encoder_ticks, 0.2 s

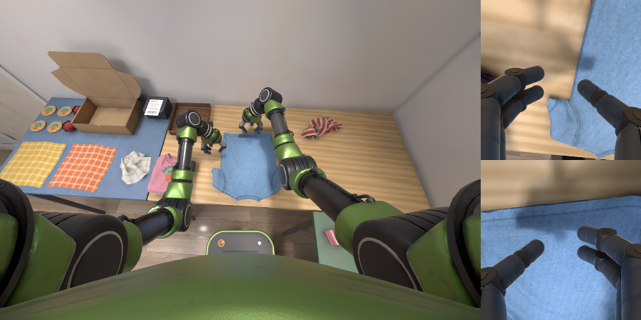R joints -10 34 59 39 -86 99, 662 -54 76, 0 0 -100, -1 -100 0, 34, tips 0 -26 145, 12 25 146, -12 25 146. L joints -3 13 92 41 -99 102, 545 127 77, 0 0 -100, 0 -100 0, 35, tips 0 26 146, 12 -25 146, -12 -25 147. Torso joints 667. Base. Head 0 63. Camera 98 0 852, 45 0 -89, 0 -100 0
1939,2438,2719,2494,1069,3180,34,0,-26,145,12,25,146,-12,25,146,2016,2196,3090,2510,919,3205,35,0,26,146,12,-25,146,-12,-25,147,667,0,0,2048,2048,2764

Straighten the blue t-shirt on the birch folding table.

1869,2468,2663,2489,1136,3217,34,0,-26,145,12,25,146,-12,25,147,2016,2103,3205,2513,899,3222,35,0,27,145,12,-25,146,-12,-26,147,667,0,0,2048,2049,2764
